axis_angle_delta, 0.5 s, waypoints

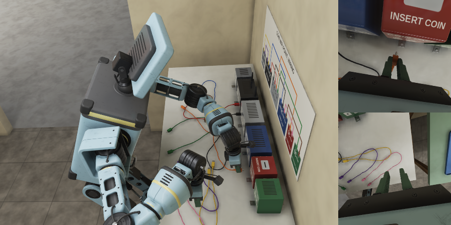R 369 -351 1020, 5 -1 -100, -1 -100 1, 28. L 556 -64 844, 20 -1 -98, -7 -100 0, 14. Base. Camera 392 -1037 2042, -10 75 -65, 99 5 -9

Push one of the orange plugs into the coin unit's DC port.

right position: 0.0 0.0 0.0
left position: 2.4 -0.1 -1.7; rotation: -0.12 -0.07 0.99 4.0; gripper: 0.0
